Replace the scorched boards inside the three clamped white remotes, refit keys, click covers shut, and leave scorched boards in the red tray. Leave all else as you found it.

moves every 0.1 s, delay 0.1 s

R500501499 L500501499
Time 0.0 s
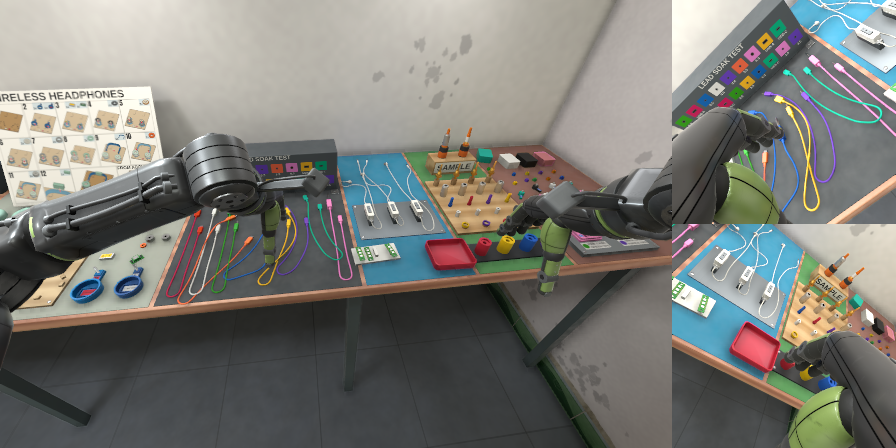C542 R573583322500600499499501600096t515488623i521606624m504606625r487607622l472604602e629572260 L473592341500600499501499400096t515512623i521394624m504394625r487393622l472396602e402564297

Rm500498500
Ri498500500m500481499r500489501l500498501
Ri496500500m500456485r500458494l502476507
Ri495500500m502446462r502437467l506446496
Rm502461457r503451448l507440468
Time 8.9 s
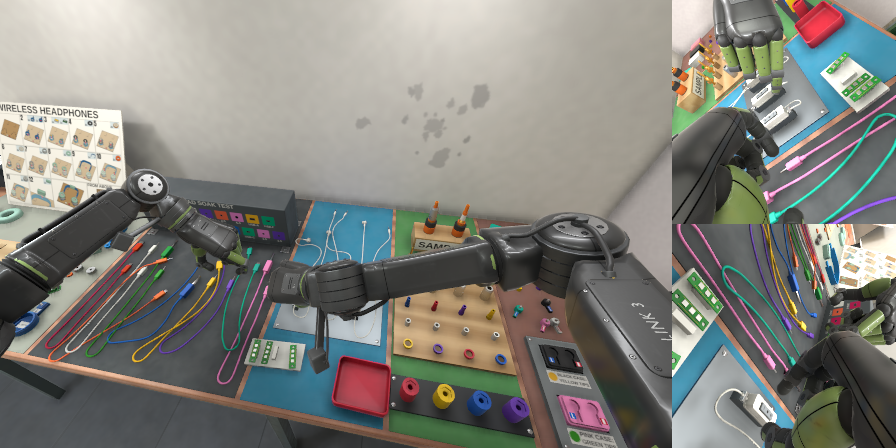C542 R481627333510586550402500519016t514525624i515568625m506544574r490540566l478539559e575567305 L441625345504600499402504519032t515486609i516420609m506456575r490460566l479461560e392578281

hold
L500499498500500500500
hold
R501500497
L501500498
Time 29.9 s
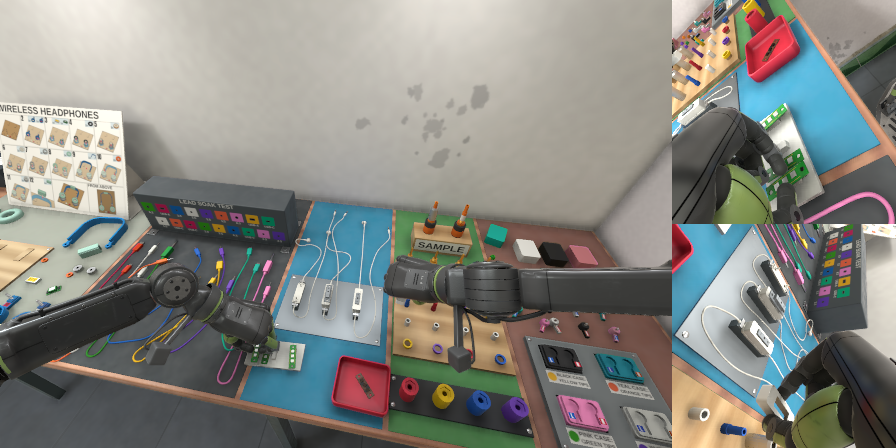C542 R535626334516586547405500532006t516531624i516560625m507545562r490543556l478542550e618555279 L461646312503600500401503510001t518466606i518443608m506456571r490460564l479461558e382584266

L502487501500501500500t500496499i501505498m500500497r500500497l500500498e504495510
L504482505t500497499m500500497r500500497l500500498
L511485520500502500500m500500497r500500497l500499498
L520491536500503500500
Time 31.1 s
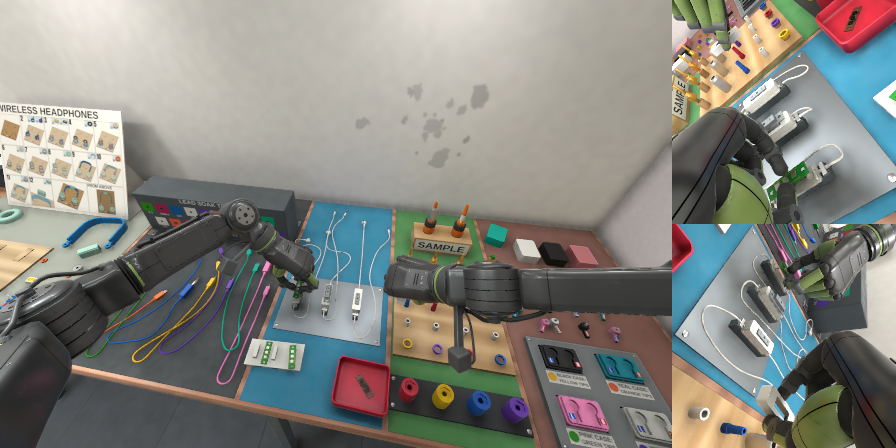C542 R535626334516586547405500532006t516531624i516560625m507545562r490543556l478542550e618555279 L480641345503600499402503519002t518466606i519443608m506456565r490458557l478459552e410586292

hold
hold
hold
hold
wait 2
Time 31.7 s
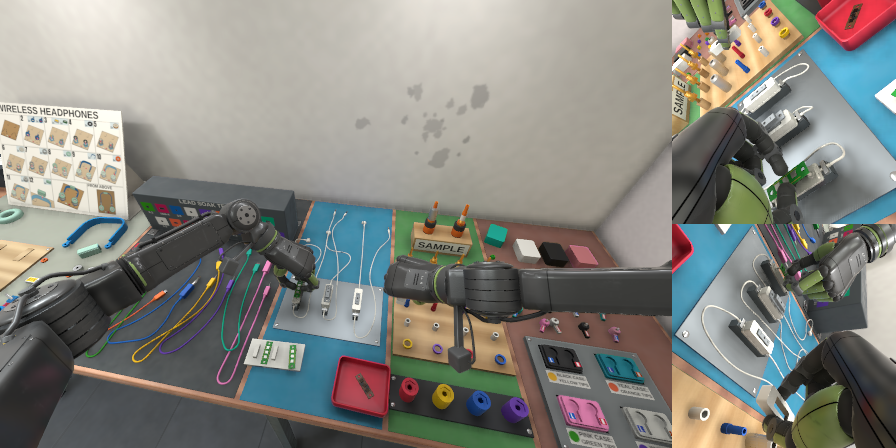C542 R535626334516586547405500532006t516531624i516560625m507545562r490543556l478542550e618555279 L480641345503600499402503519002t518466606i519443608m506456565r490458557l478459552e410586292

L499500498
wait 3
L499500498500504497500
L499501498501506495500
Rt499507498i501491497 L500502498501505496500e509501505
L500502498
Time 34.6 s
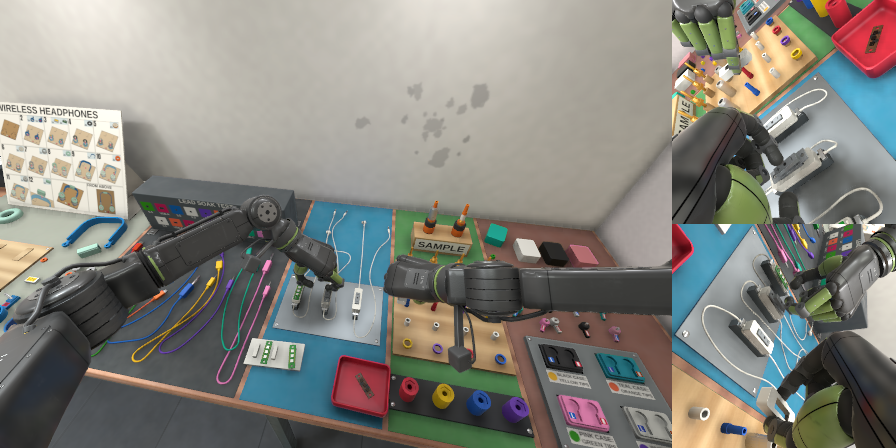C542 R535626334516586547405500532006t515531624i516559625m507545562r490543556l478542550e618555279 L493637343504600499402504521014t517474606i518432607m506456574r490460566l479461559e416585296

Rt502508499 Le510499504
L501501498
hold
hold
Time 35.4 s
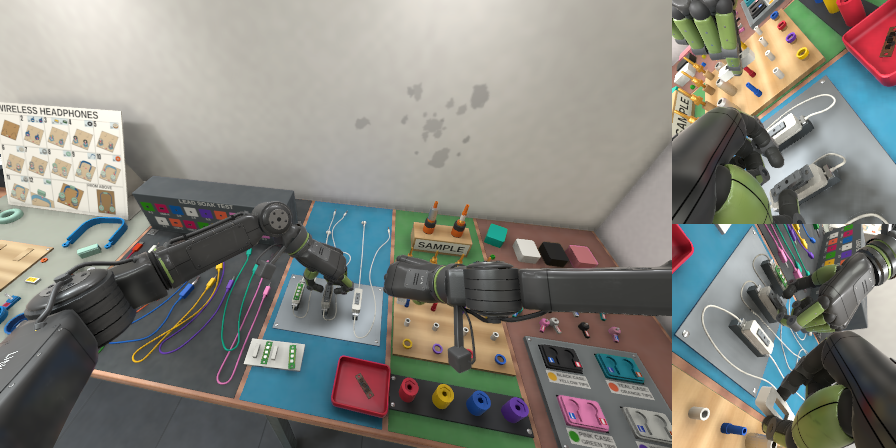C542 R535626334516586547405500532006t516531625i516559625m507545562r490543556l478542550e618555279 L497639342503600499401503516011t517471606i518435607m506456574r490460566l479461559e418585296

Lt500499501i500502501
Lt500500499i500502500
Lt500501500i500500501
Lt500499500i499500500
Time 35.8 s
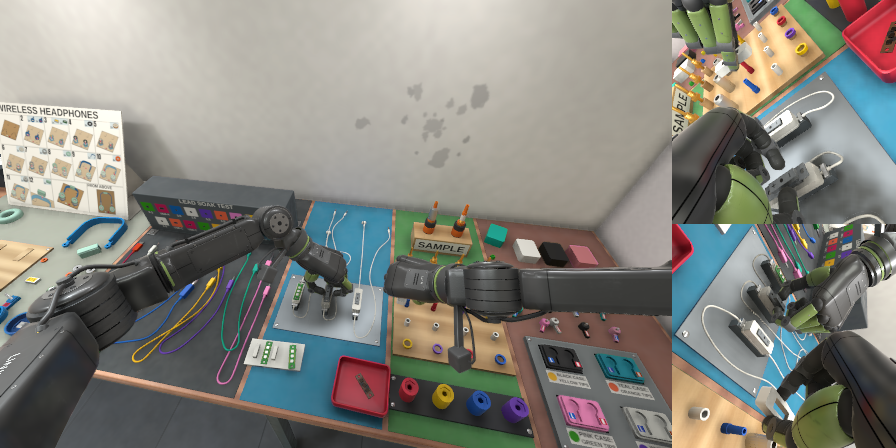C542 R535626334516586547405500532006t516531625i516559625m507545562r490543556l478542550e618555279 L497641342503600499401503516009t518471606i518436608m506456574r490460566l479461559e418586296

Lt500496500i501505500
Lt500495500
Lt500496500i501505500
Li500505500
Lt500502500i500505500
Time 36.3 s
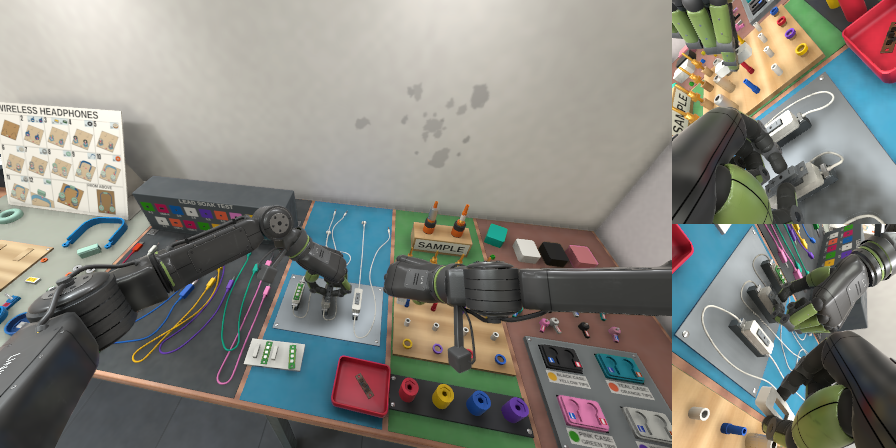C542 R535626334516586547405500532006t516531625i516559625m507545562r490543556l478542550e618555279 L497641342503600499401503516002t518466607i519442608m506456574r490460566l479461559e418586296

Lt500501499i500501499
Lt501498498i501503497m500500498r500500498l500500498
Lt500496498i500502498m500500497r500500497
L500499499t500496499i500503499m500500497l500500497
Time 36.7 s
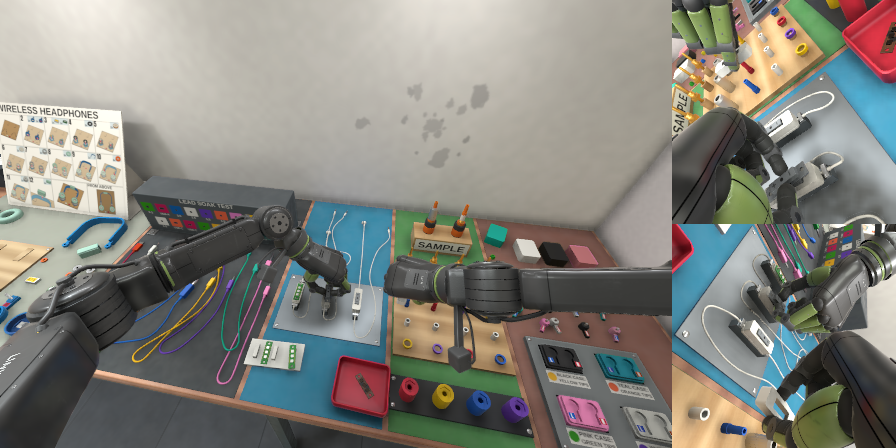C542 R535626334516586547405500532006t516531625i516559625m507545562r490543556l478542550e618555279 L497641342503600499401503516002t518467606i519443608m507456573r490460565l479461558e418586296

L500497499i501504498m500500497r500500497
L498496499m500500497r500500497l500500498
L489496500i501505498m500500497r500500497l500500498
L479497501500501500500
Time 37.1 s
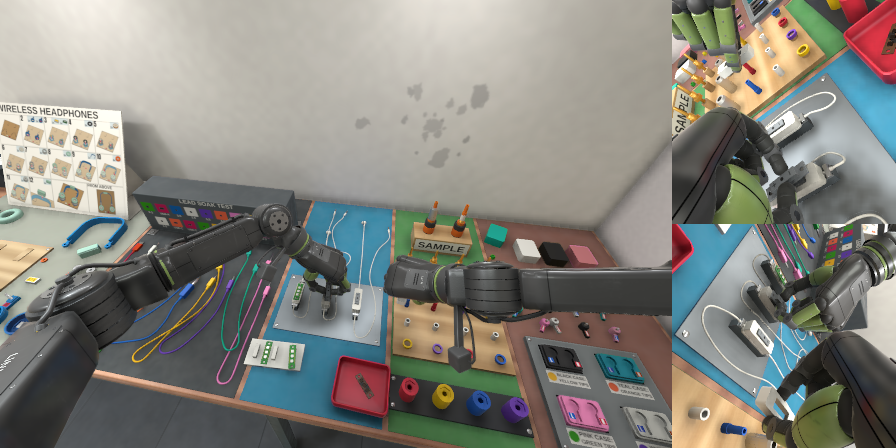C542 R535626334516586547405500532006t516531625i516559625m507545562r490543556l478542550e618555279 L496640342503600499401503516002t518466606i519443608m507456569r490460561l479461555e418586296

Rt500509497i501492498 L468499503m500500497r500499498l500499498
L463500505500502500500
L469503504
L480505502500502501500m500500499r499499499l500499499
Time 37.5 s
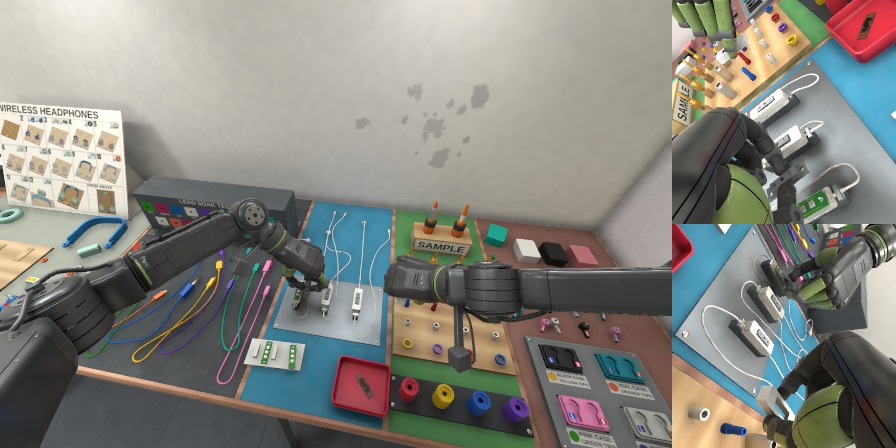C542 R535626334516586547405500532006t515532624i515560626m507545562r490543556l478542550e618555279 L483639344503600499402503518002t518466607i519443608m507456566r491459559l479460553e412585293

L492504500
hold
hold
hold
L499500498501505497500
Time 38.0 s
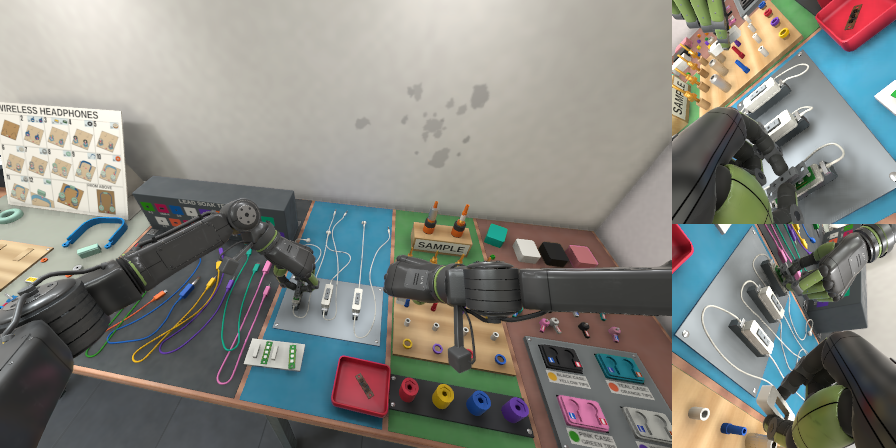C542 R535626334516586547405500532006t515532624i515560626m507545562r490543556l478542550e618555279 L480641345503600499402503519002t518466607i519443608m507456565r490458558l478459553e410585292

L499501498501509495500
L499502498500507496500
L500502498
L499503498
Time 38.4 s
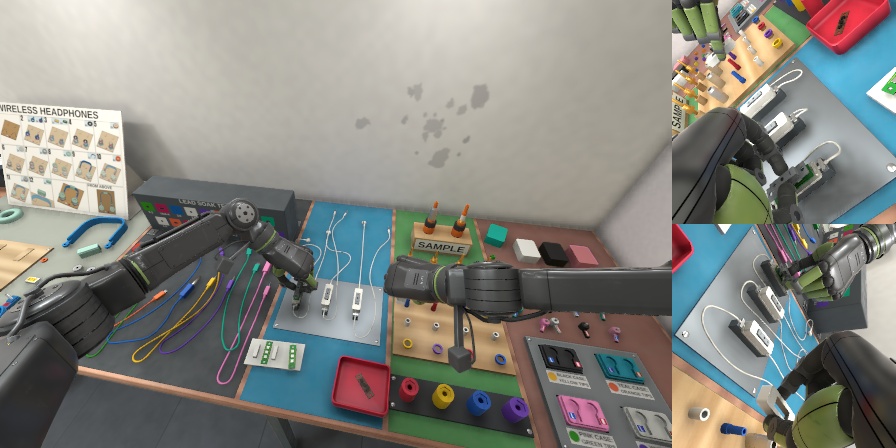C542 R535626334516586547405500532006t515532624i515560626m507545562r490543556l478542550e618555279 L480641345508600499404508528002t518466607i519443608m507456565r490458558l478459553e412587292

L499503497
hold
hold
hold
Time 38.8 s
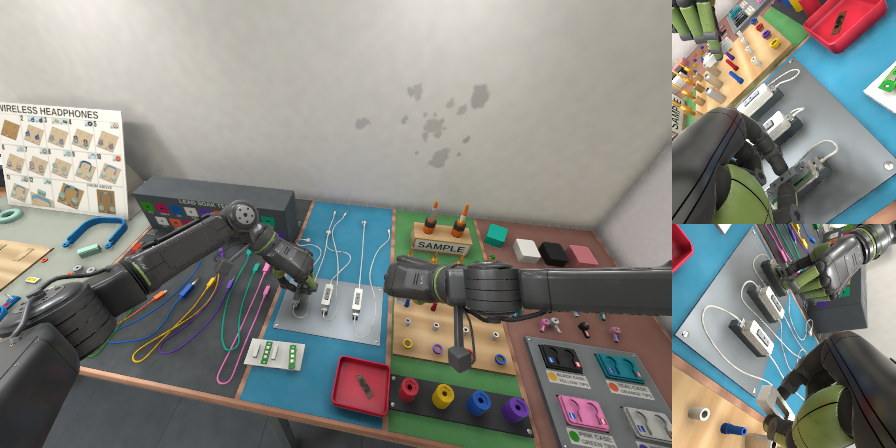C542 R535626334516586547405500532006t515532624i515560626m507545562r490543556l478542550e618555279 L480642345508600499404508528002t518466607i519443609m507456565r490458558l478459553e412587292

L500501498t500498499i501502499
Lt499500500i500501500
L500500498t500502500i500498500
R498500499 L500499498t500505500i499495500
R491501500500499500500 L500496499t499510500i498488500m500500502r500500502l500500502
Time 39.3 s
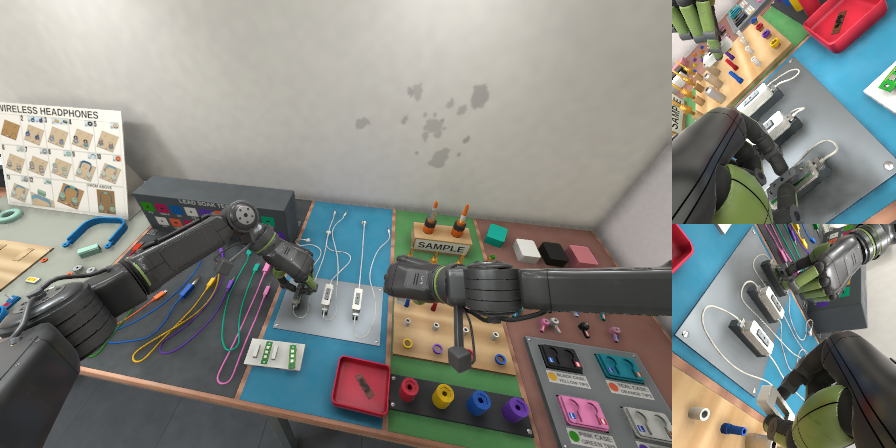C542 R535626334516586547405500532006t515532624i515560626m507545562r490543556l478542550e618555279 L480642345508600499404508528002t518467607i519443609m507456565r490458558l478459553e412587292

R481502502500498500500 L499492499t500506500i499491499m500501505r500500503e505493506
R469503504500498500500 L496486498500499501500t500502500m500500506r500500504l501503503
R459503505500498500500 L490481498500498501500m500500506r500500503l501502503
R453503506500497500500e460502535 L475481498500498501500l501501504
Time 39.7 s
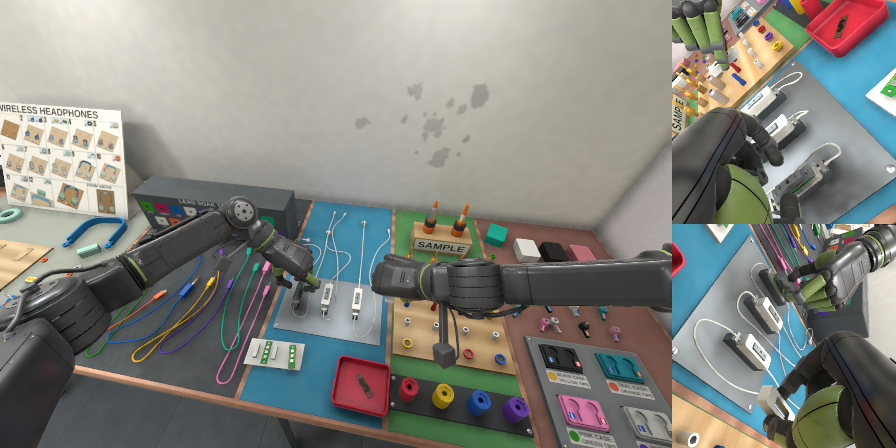C542 R528626335515587548405500530006t515532624i515560626m507545562r490543556l478542550e612556285 L479639345507600499404507527015t517475607i517432608m507457570r490459561l478460555e410584293

R451504507500497500500 L460483498500498501500m500500503r500500502
R451504507501497500500 L451487498500497501500r500500502
R452505506500497500500t501507498m500500501 L449490497500497501500l500500501
R452506506500497500500 L450493497500498502500r500501501
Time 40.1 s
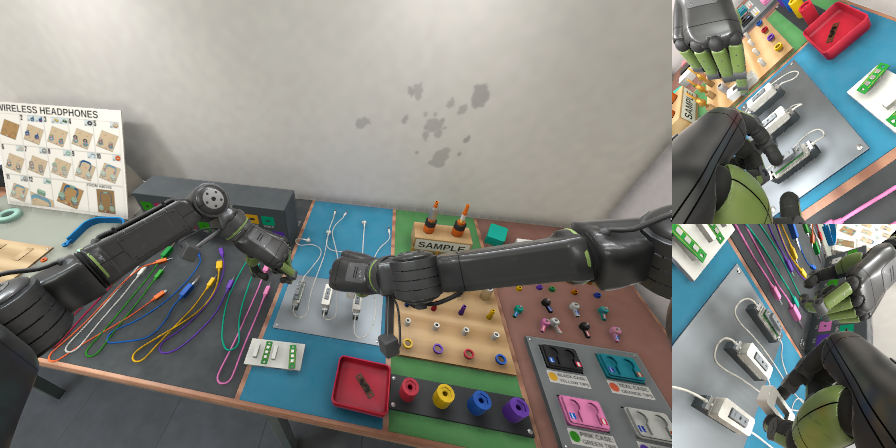C542 R507628339513587548404500526006t515532624i515560626m507545562r490543556l478542550e595558298 L464631344506600499403506524015t518474607i518432608m507456574r490459564l479461559e401581288

R452507507501497501500 L453494498500498502500r500501501e488491492
R456509506501497501500 L464496498500497501500
R462510505500497501500 L475497498500498501500r500500501
R474510503500497500500 L488499498500499501500
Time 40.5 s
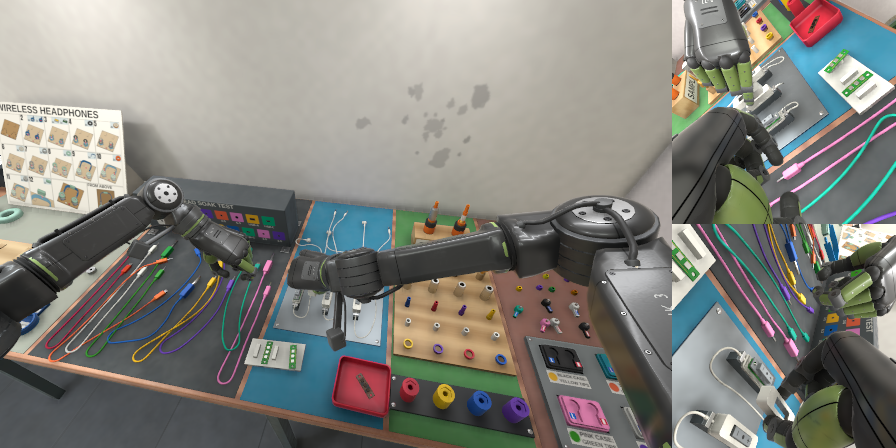C542 R487631342511587549402500522006t515531624i516560626m507545563r490543556l478542550e577561305 L445629344504600500402504520015t518474607i518432608m507456574r490460565l479461559e392577282

R487509501501497500500
R497506499
L503500498
hold
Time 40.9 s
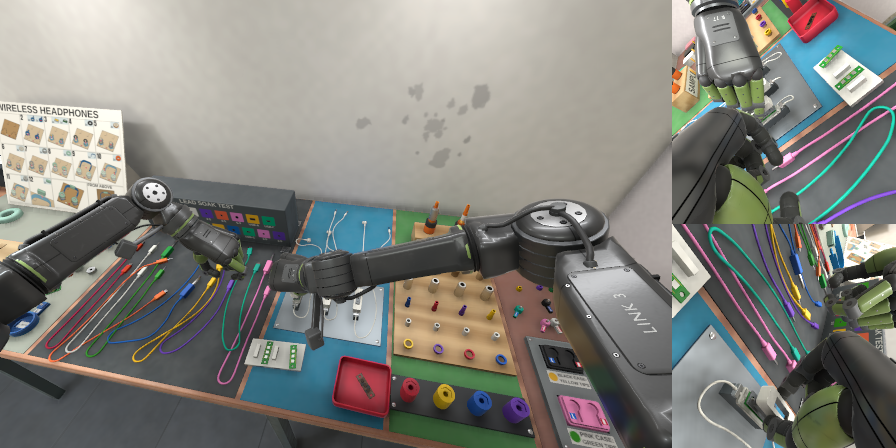C542 R479635344509586550402500518006t515531624i516560626m507545563r490543556l478542550e569564307 L441629344503600500402503519015t518474607i518432608m507456574r490459566l479461559e391577281

hold
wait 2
R502501498
R503501498 L502499498
hold
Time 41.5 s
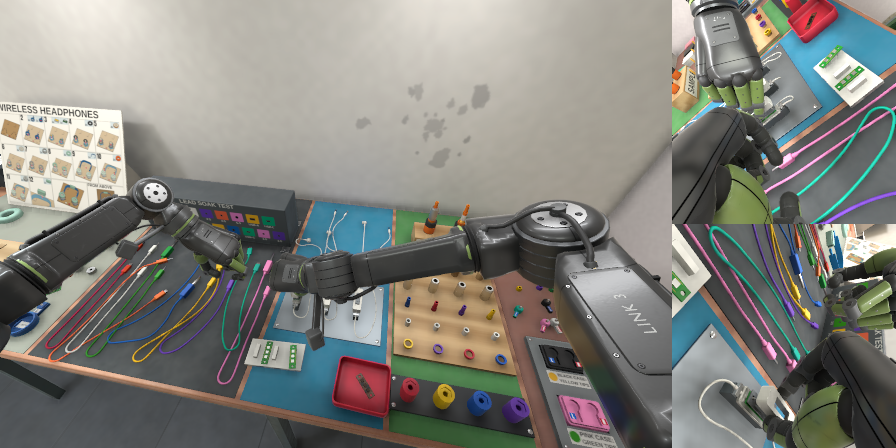C542 R479635344509586550402500518006t515531624i516560626m507545563r490543556l478542550e570564307 L441629344503600500402503519015t518474607i518432608m507456574r490459566l479461559e391577281

hold
hold
R500503498499499501500
R500506498498497502500
R501508498
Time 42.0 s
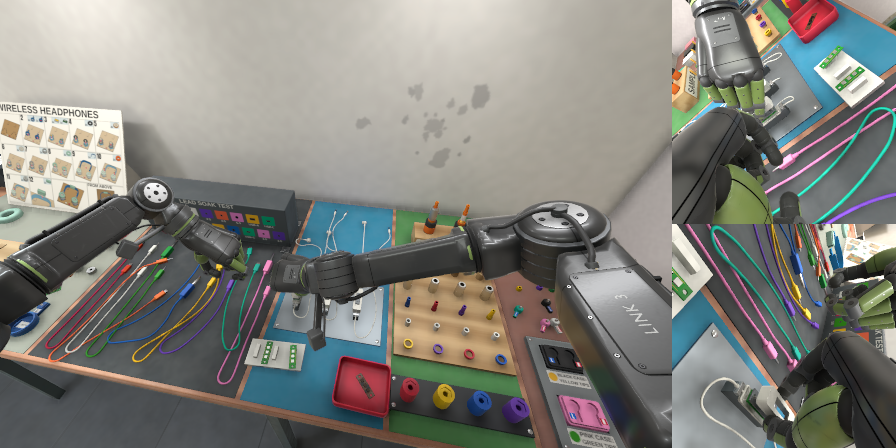C542 R479636344508587549402499518006t515531624i516560626m507545563r490543556l478542550e570564307 L442629344503600500402503519015t518474607i518432608m507456574r490459566l479461559e391577281

R501508498
R501506497
R501504498
hold
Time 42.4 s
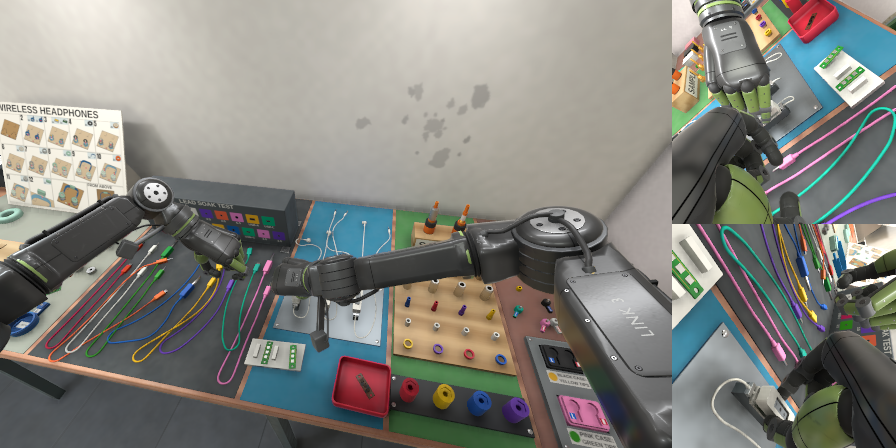C542 R479639343506587548401498516006t515531624i516560626m507545563r490543556l478542550e570566306 L442629344503600500402503519015t518474607i518432608m507456574r490459566l479461559e391577281

hold
R501501498
hold
Rt500506499i501493498
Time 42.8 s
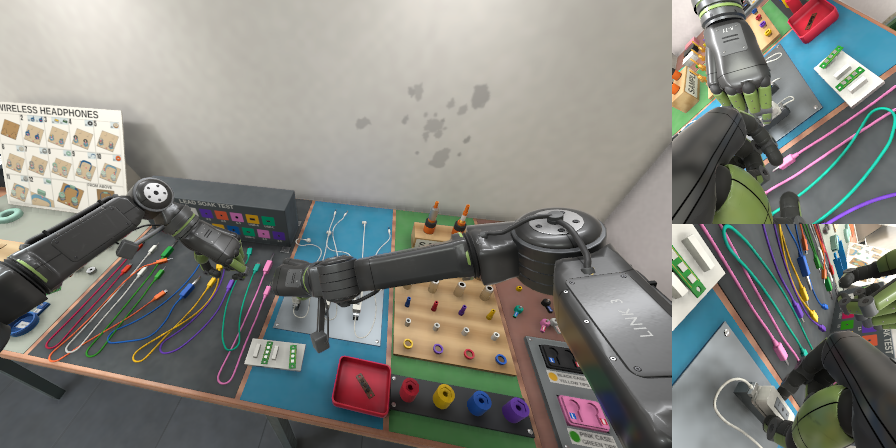C542 R479639344506587548401498516006t515531624i516560626m507545563r490543556l478542550e570567306 L442629344503600500402503519015t518474607i518432608m507456574r490459566l479461559e391577281

Rt500502499i500498499
R501501498t500499500i500501500
Rt500497500i499503500
R501499498t500495500i499505500
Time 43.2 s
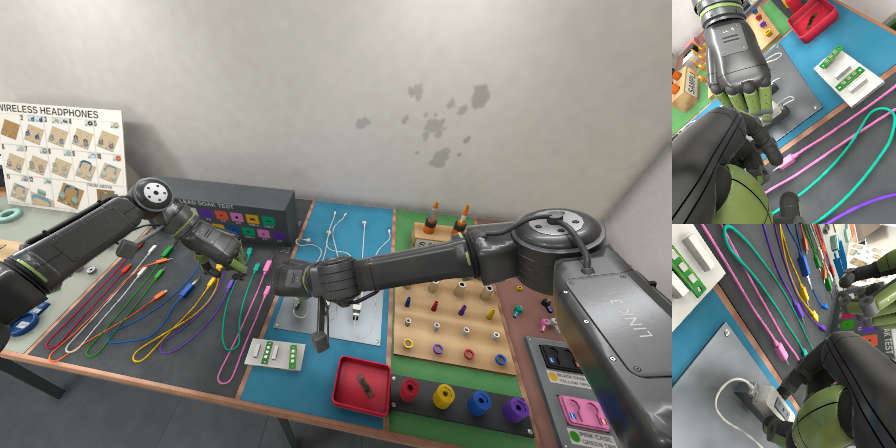C542 R479639344506587548401498516008t515530624i515561626m507545563r490543556l478542550e570567306 L442629344503600500402503519015t518474607i518432608m507456574r490459566l479461559e391577281

R501496498t500493500i499508500m500498503r500498504l500498504
R502493498t500497500i500506500m500499503r500499504l500499503
R507489497m500499507r500498507l501498505
R515487496500501499500m500500505r500500504l501499503
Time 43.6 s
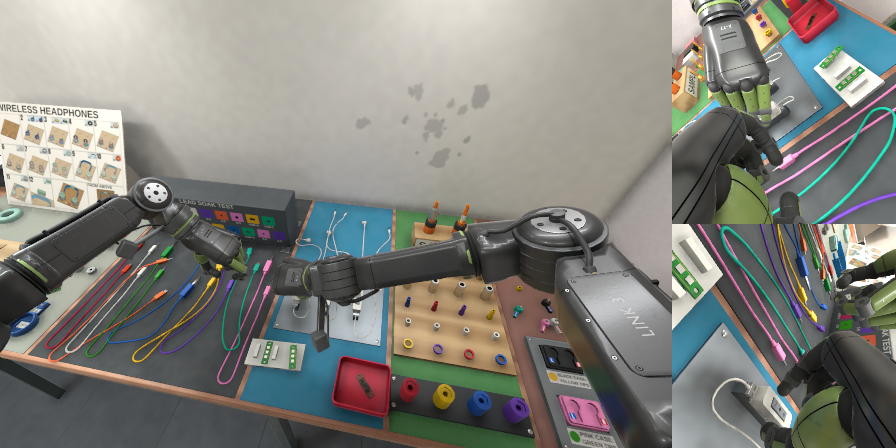C542 R479638343506587548401498516017t515524624i515568626m507544565r490542559l478540553e571566306 L442629344503600500402503519015t518474607i518432608m507456574r490459566l479461559e391577281

R530492493501502499500r500501503
R541499490m500500502r500500502l500500502
R535508492500501499500m500500502r500500502
R521514495500501499500m500500502l500500502
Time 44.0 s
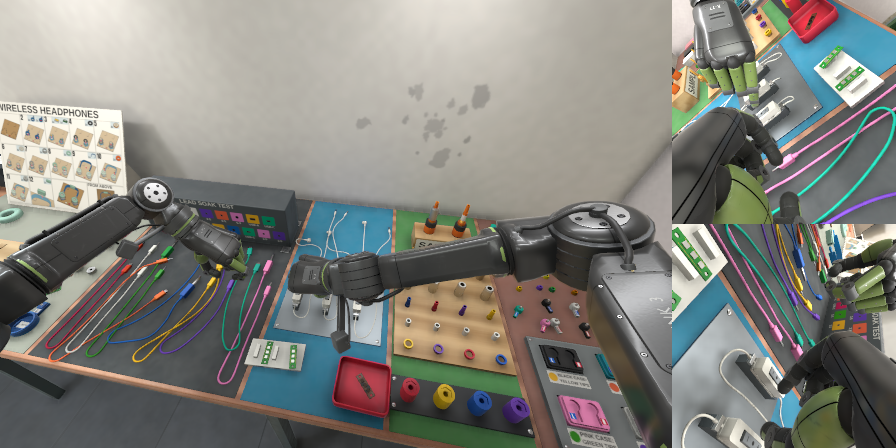C542 R491634341508587549402499518016t515525624i515569626m507543570r490542563l478539557e582563304 L442629344503600500402503519015t518474607i518432608m507456574r490459566l479461559e391577281

R509514497m500500502r500499501
R503510498m500500502r500499501l501500501
R501505499m499500502r500499501l501500501
hold
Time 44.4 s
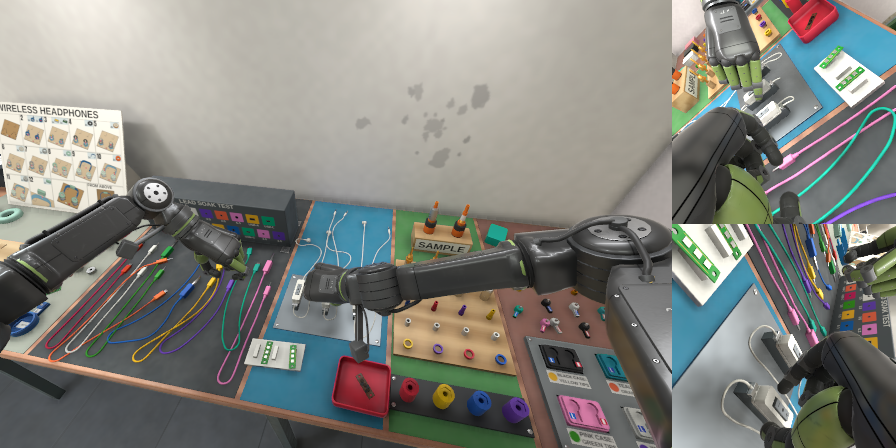C542 R496639341509587549402500519016t515525624i515569626m507543573r490541565l478539559e586566302 L442629344503600500402503519015t518474607i518432608m507456574r490459566l479461559e391577281

hold
hold
Rt500504500i500494500
hold
Rt500504500i500494499
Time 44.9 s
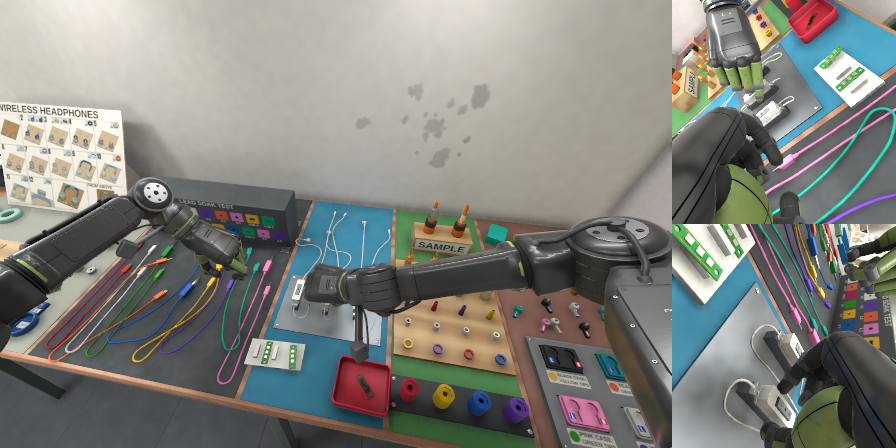C542 R496640341509587549402500519015t515526624i515568626m506543574r490540566l479539559e585566302 L442629344503600500402503519015t518474607i518432608m507456574r490459566l479461559e391577281

Rt500504500i500493499
Ri500495500
Rt500503500i500501500
Rt500500499i500499500
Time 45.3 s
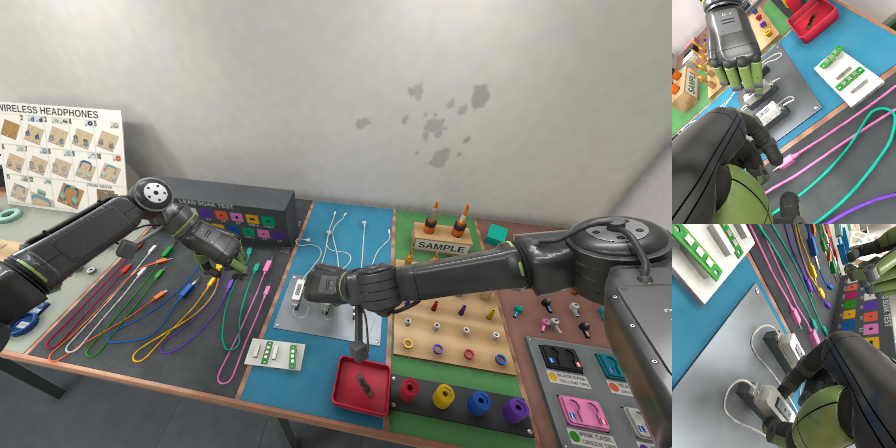C542 R496640341509587549402500519007t515530624i515561626m506543574r490540566l479539559e585566302 L442629344503600500402503519015t518474607i518432608m507456574r490459566l479461559e391577281

Rt501513496i502486495m500500499r500500499l500500499
Rt503525490i505473488m501500497r500500497l500500497
Rt504533485i507466482
R501498497m500500497r500500497l501500497
R501496497m500500497r500500497
R500494498m500500497l501501498
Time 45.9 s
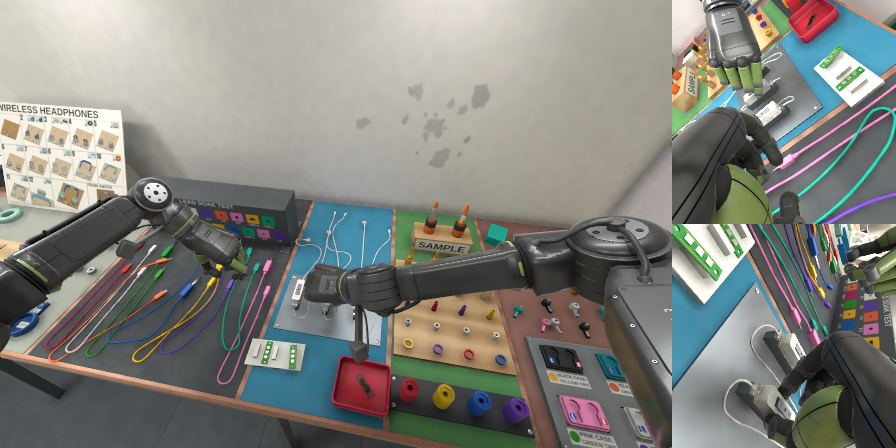C542 R496640341509587549402500519003t515533623i516560625m507543571r490540563l479539556e585566302 L442629344503600500402503519015t518474607i518432608m507456574r490459566l479461559e391577281

R500491497m500500497r500500497l500500498
R501489497
R501490499m500500497r500501497l500500498
R501494499
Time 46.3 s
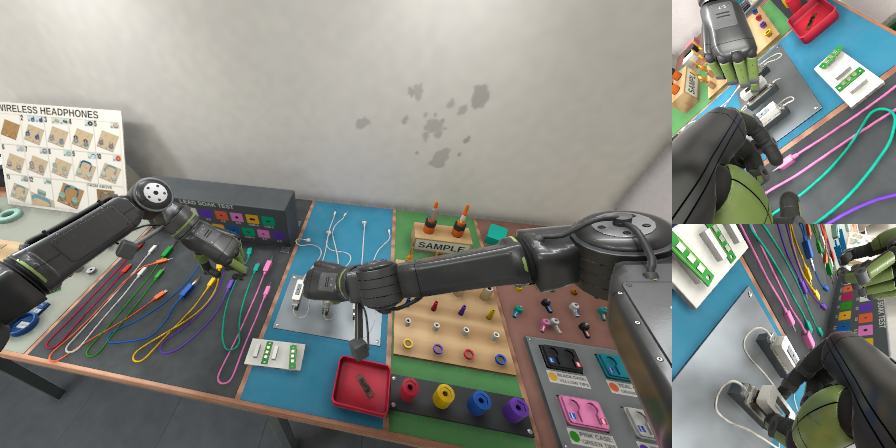C542 R496636340509587549402500519003t515533623i516559625m507544568r490540559l479540554e586564302 L442629344503600500402503519015t518474607i518432608m507456574r490459566l479461559e391577281

Rm500500497l500501498
Rr499501499
hold
R502500498500501500500t503529487i506470485m500501498r500501499l500501499 L503500498
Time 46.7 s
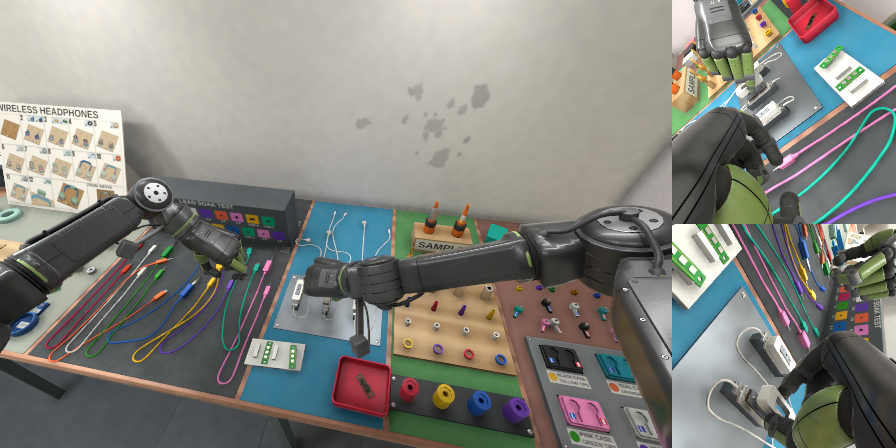C542 R496635341509587549402500519003t515533623i516559625m507544564r490541557l479540552e586562302 L442629344503600500402503519015t518474607i518432608m507456574r490459566l479461559e391577281

R508495499500502500500t502522492i504477490r500501499 L510501498
R518489499500503500500t502517494i504481492 L520501498
R534487500500503500500t502514496i502484494r500501499 L532502497
R547489501500504500500t503512497i499486495 L542502496
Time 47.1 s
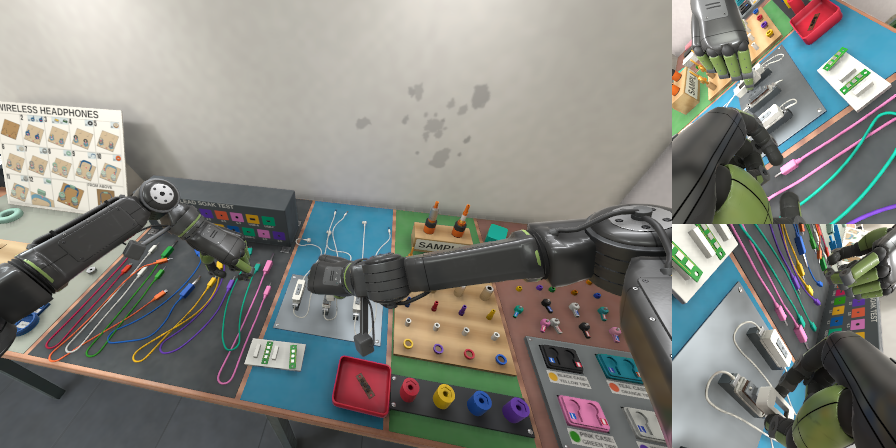C542 R500632341511587549402500521004t514533623i519560625m507545562r490542556l478541551e589561301 L446629344503600500402503519015t518474607i518432608m507456574r490459566l479461559e393578282

R554491501500504500500t503510497i499488496 L548503496
R555492501500504500500t503510497i500490496 L550503496e527504520
R554494502500504500500t502509497i501491497 L550504496
R549495502500504499500i501491497 L549504497
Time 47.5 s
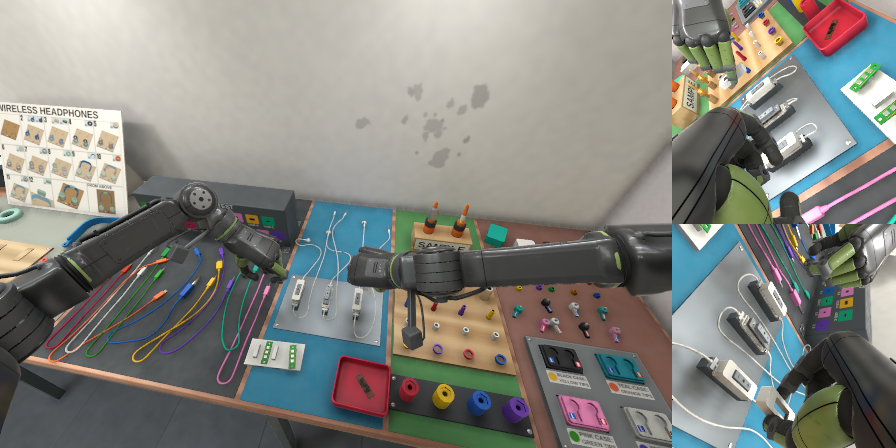C542 R521628342513587548404500527005t516532624i516560625m507545562r490543556l478541550e606555291 L465631343503600499402503519015t518474607i518432608m507456574r490459566l479461559e399580287

R539497501500504499500t501508498i501492498 L550506496
R527498500500503500500 L549507496
R513500499500502500500 L543511496500500500500e535506516
Rt500507498 L536514497
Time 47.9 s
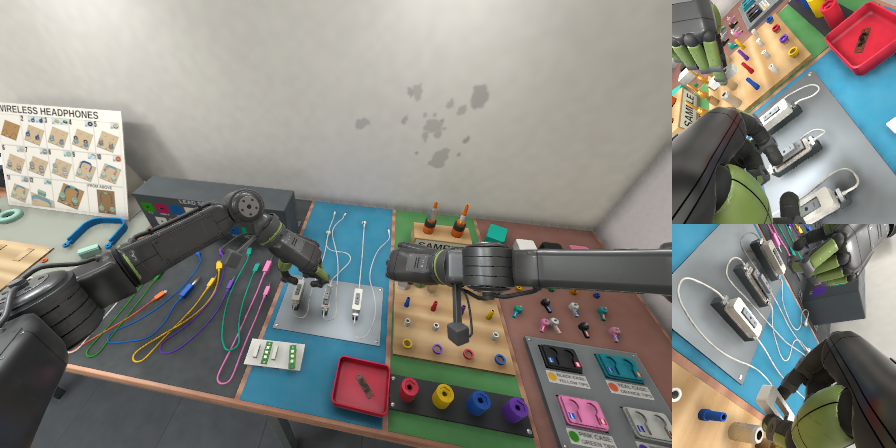C542 R539626343516587547405500532006t516532624i516560625m507545562r490543556l478541550e616552280 L486633342503600500402503519015t518474607i518432608m507456574r490459566l479461559e411583294

R499500498 L522514498
L509513497
L501508498
hold
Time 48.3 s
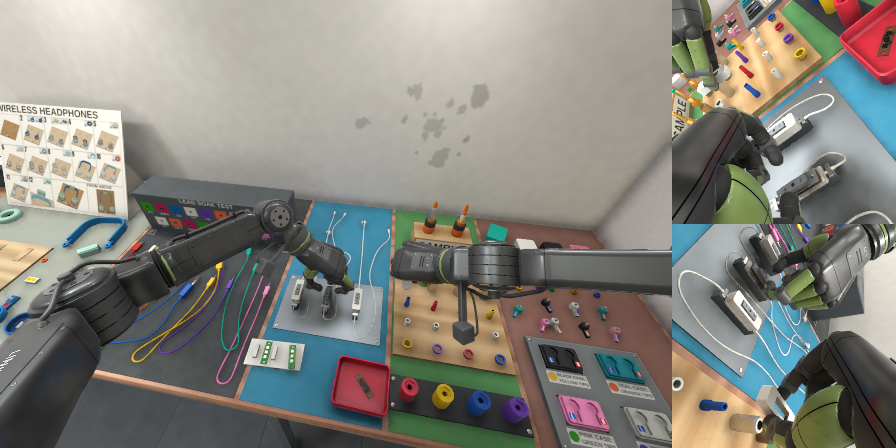C542 R540626343516587547405500533006t516531624i516560625m507545562r490543556l478541550e617552279 L497639342502600499402503519015t518474607i518432608m507456574r490459566l479461559e419585296

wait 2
L499500498
hold
R498501498 L498500498
hold
L498500498
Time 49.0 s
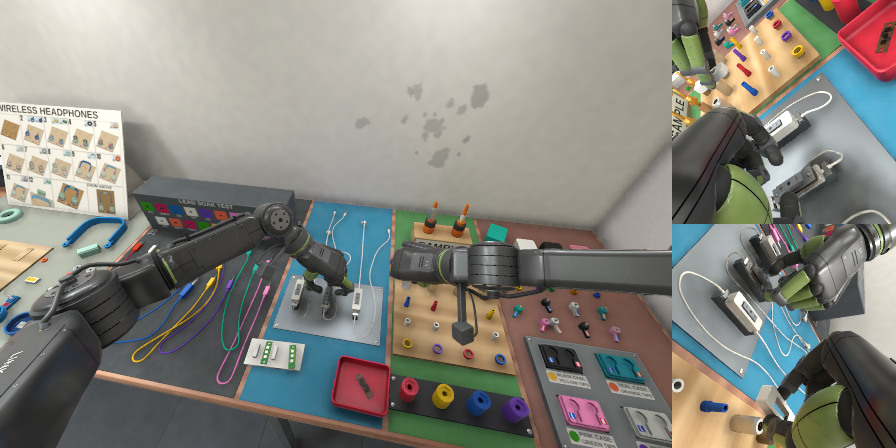C542 R539626343516587547405500533006t516531624i516560625m507545562r490543556l478541550e617552279 L497640342503600499402503519015t518474607i518432608m507456574r490459566l479461559e419586296

hold
hold
L500504498t500495500i500505500
L500507498
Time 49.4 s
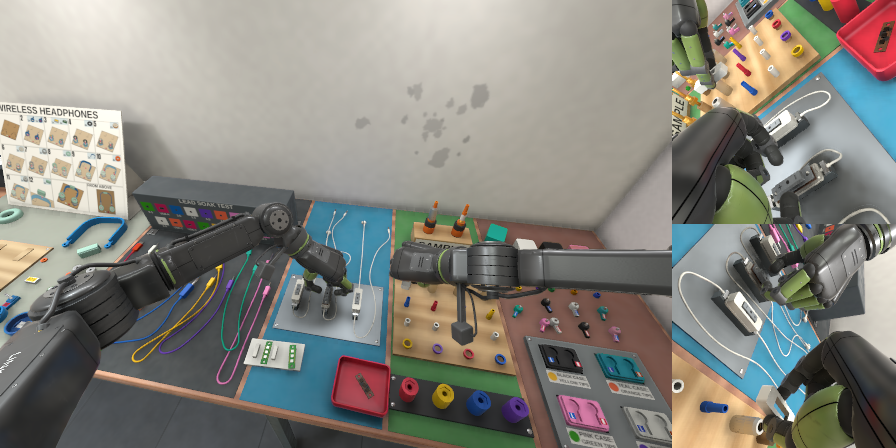C542 R539626343516587547405500533006t516531624i516560625m507545562r490543556l478541550e617552280 L496640342503600499402503519014t518474607i518432608m507456574r490459566l479461559e418586296

L500507498i500505500
Lt500498500i501505500
Li501505500
L499500499t500498500i501505500
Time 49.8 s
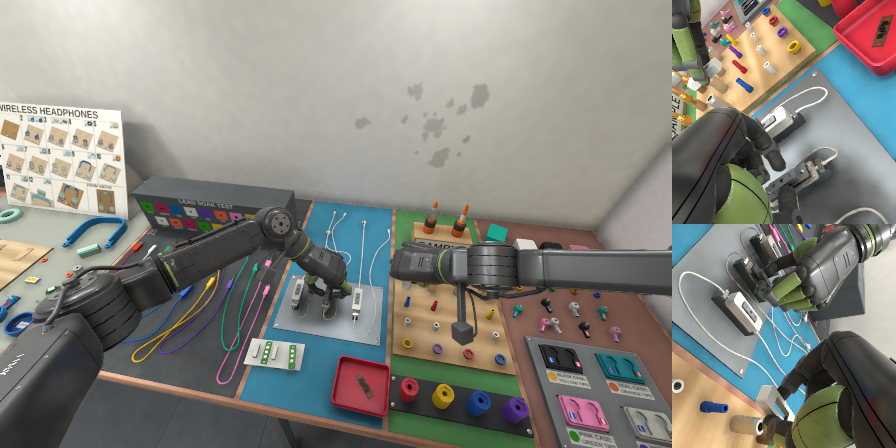C542 R539626343516587547405500533006t516531624i516560625m507545562r490543556l478541550e617552280 L496642342503600499402503519006t518469607i518439608m507456574r490459566l479461559e419587296

Lt500497500i500505500
Lt500496500i500505500
Lt500501499i500500499
Lt501498498i501503498m500500499r500500499l500500499
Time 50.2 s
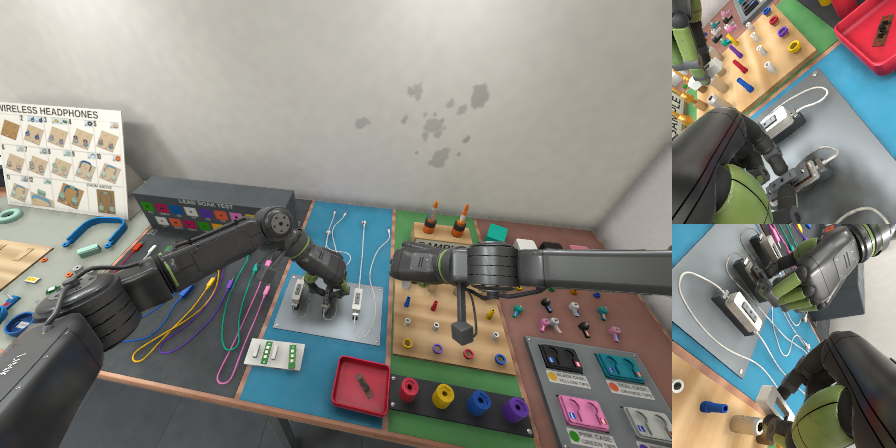C542 R539626343516587547405500533006t516531624i516560625m507545562r490543556l478541550e617552280 L496642342503600499402503519002t517467607i518443609m507456574r490459566l479461559e419587296

Lt501497498m500500497r500500497l501500497
Li500504498
Lm500500497r500500497l501499497
L499499498t500497498i501504498m500500497r500500497
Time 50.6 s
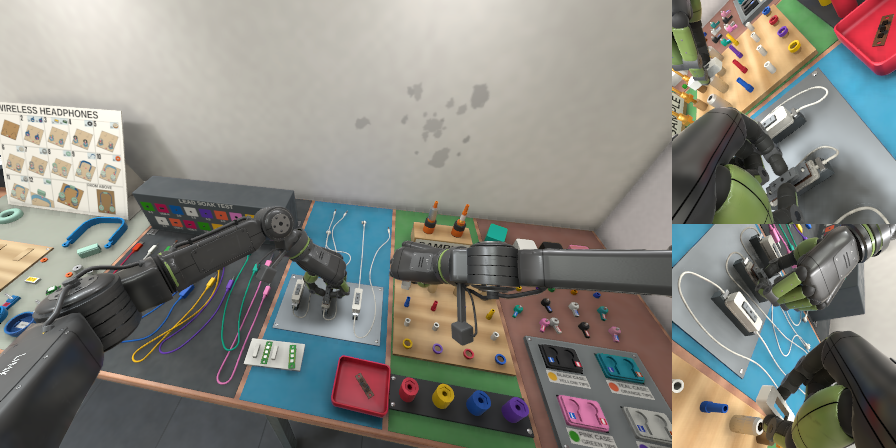C542 R539626343516587547405500533006t516531624i516560625m507545562r490543556l478541550e617552280 L496642342503600499402503519002t518467606i518443608m507456571r490460563l479461557e419587296

L499497498m500500497l500500498
L500494498m500500497r500500497l500500498
L500492498
R499500498 L498491498m500500497r500499498l500499498
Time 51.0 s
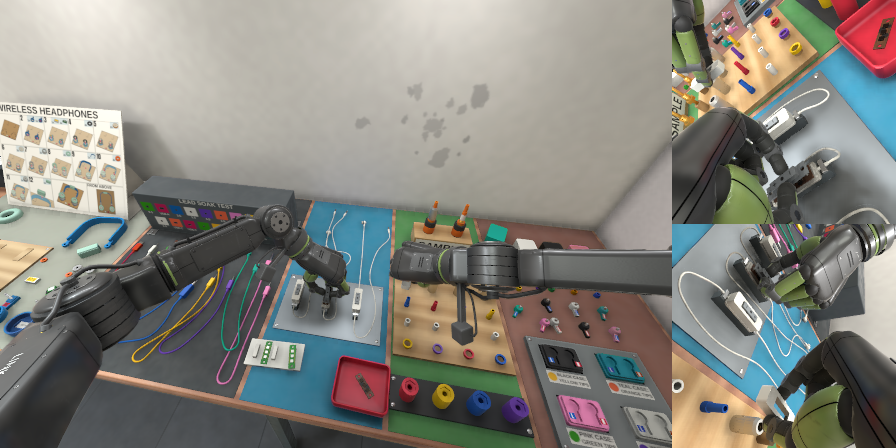C542 R539626343516587547405500533006t516531624i516560625m507545562r490543556l478541550e617552280 L496641342503600499402503519001t518466606i519443608m507456568r490460560l479460554e419586296

L491494500
L483498502
L473500503t499498499m500499499r500499499l500499499
L467500504
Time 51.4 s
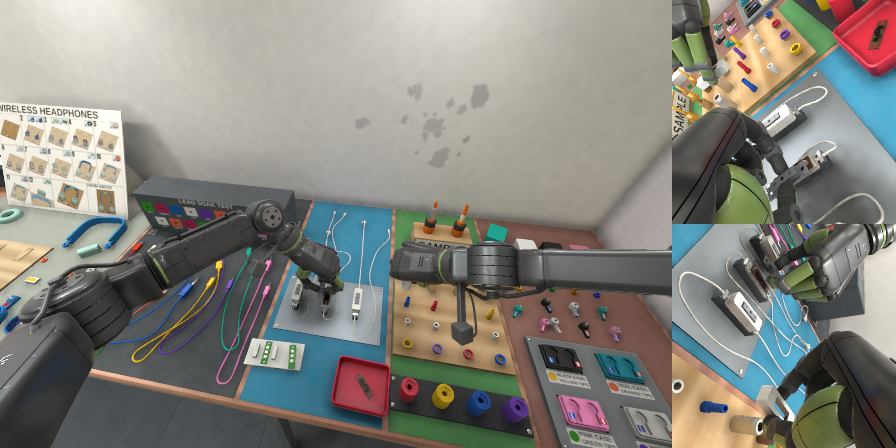C542 R539626343516587547405500533006t516531624i516560625m507545562r490543556l478541550e617552280 L492639343503600500402503519001t518466606i519443608m507456565r490459558l478459552e416585295

L469500503e492497497
L477500502e497497500
L487502501e503499502
L496504499
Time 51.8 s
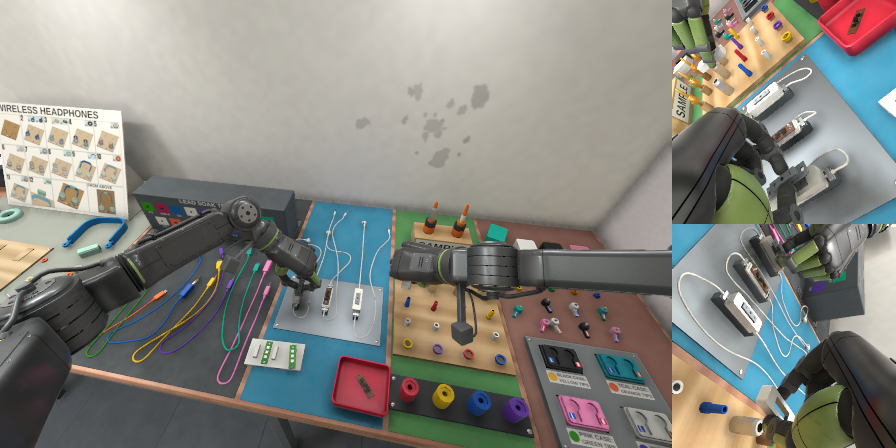C542 R539626343516587547405500533006t516531624i516560625m507545562r490543556l478541550e617552280 L480639345503600500402503519002t518466606i519443608m507455565r490458558l478459552e410584293

hold
L500502498
hold
hold
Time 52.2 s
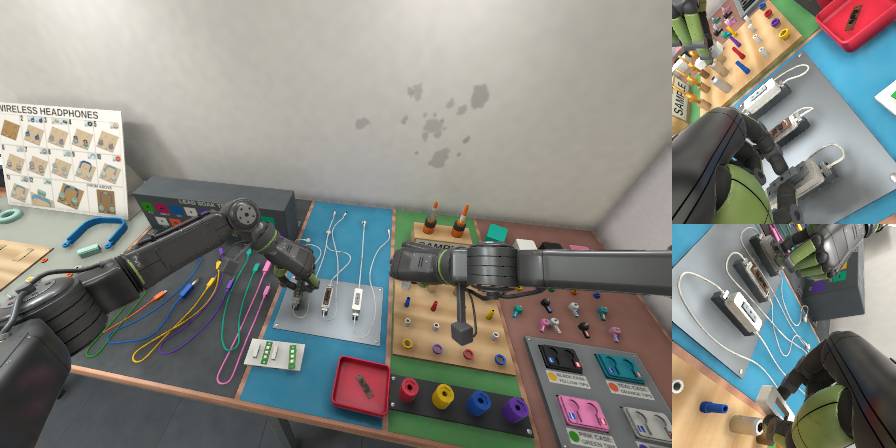C542 R539626343516587547405500533006t516531624i516560625m507545562r490543556l478541550e617552280 L480640345503600499402503519002t518466606i519443608m507455565r490458558l478459552e410585292

Rt499507498
hold
Lt500499500i500501500
Lt500501500i500499500
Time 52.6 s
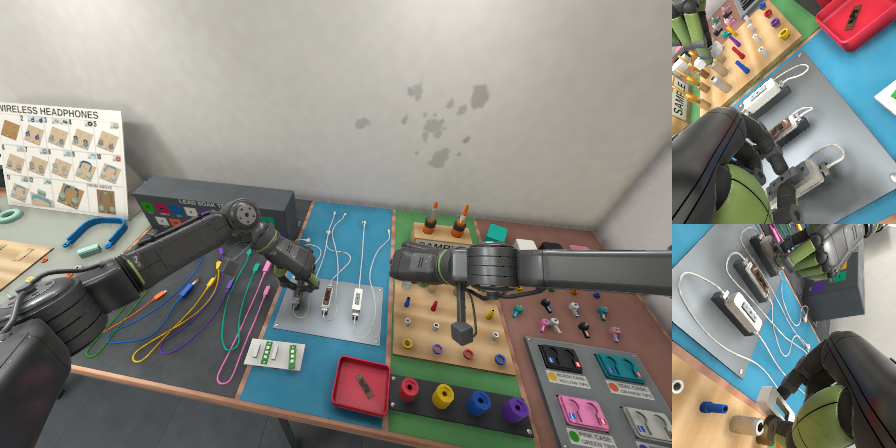C542 R539626343516587547405500533006t515531624i516560625m507545562r490543556l478541550e617552280 L480640345503600499402503519002t518466606i519443608m507455565r490458558l478459552e410585292

Lt500504501i500497500
L500499499t500506501i500494500
L500496499t500507501i499491500m500501504r500500502l500500502
L501493498t499504500m500501507l500500503
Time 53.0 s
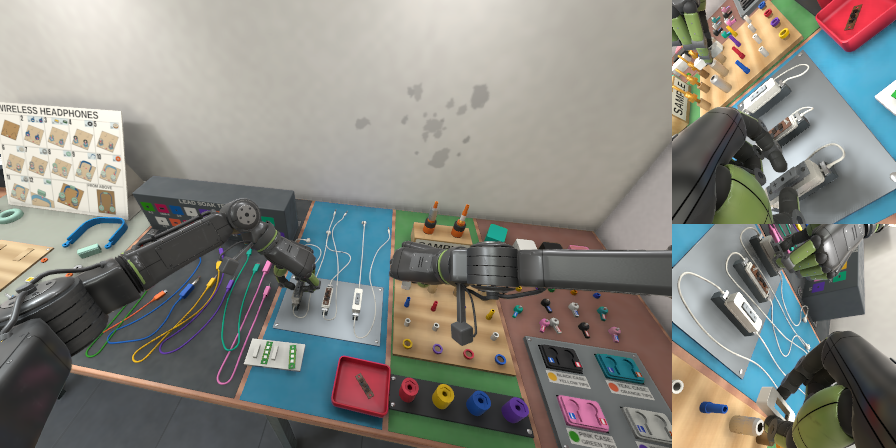C542 R539626343516587547405500533006t515531624i516560625m507545562r490543556l478541550e617552280 L480640345503600499402503519009t518471607i519438608m507455565r490458558l478459552e410585292

L505491497t499501499m499501507r500502506l500501504
L511491496i499499500m499500505r500501505l501502505
L523494494r500501505l501502503
Rt502507498 L533498492m500500502r500500502l501501503
